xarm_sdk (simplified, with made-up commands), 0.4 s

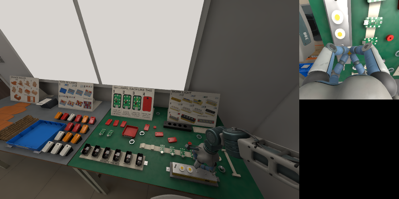R 325 -67 90, 1 0 -100, 65 -76 1, 12, tips 0 -14 155, 16 0 155, 0 18 155, -16 0 155. Base. Camera 27 176 711, 81 13 -57, 15 -99 0
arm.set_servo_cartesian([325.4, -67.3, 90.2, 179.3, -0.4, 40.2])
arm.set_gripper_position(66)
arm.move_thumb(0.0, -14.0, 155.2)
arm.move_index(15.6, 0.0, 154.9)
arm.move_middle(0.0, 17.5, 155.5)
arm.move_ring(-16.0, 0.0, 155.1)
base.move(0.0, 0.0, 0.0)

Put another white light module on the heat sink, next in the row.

arm.set_servo_cartesian([300.3, -59.8, 77.7, 180.1, -0.3, 43.5])
arm.set_gripper_position(0)
arm.move_thumb(0.0, -2.5, 148.8)
arm.move_index(-3.3, 0.0, 143.8)
arm.move_middle(0.0, -2.4, 144.3)
arm.move_ring(3.0, 0.0, 144.1)
